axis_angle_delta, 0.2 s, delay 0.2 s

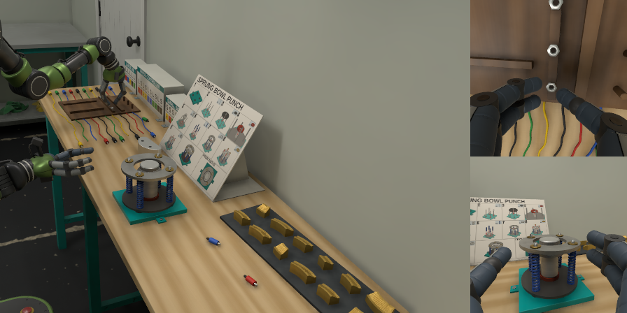R 331 -175 159, 95 -26 17, -28 -96 9, 86, tips 0 -52 146, 12 51 146, -12 51 147. L 599 509 51, -12 0 -99, 99 -1 -12, 16, tips 0 17 145, 12 -16 146, -12 -16 146. Base. Camera 54 -1386 783, 47 76 -44, 87 -49 9

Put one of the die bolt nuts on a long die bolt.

right position: 0.0 0.0 0.0; rotation: 0.98 -0.19 -0.06 0.1; gripper: 8.6; thumb: 0.0 0.0 0.0; index: 0.0 0.0 0.0; middle: 0.0 0.0 -0.1
left position: 0.2 -0.3 -1.4; rotation: 0.03 0.05 1.00 0.5; gripper: 1.6; thumb: 0.0 0.0 0.0; index: 0.0 -0.1 0.0; middle: 0.0 0.0 0.0
base: 0.0 0.0 0.0
